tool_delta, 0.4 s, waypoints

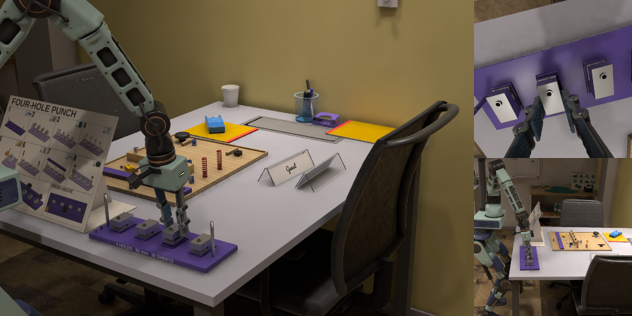R -158 706 1490, 11 98 17, -84 0 54, 30. Base. Camera 762, -1 34 94, 100 2 0

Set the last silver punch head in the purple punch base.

R503501505500499500490 B500500500
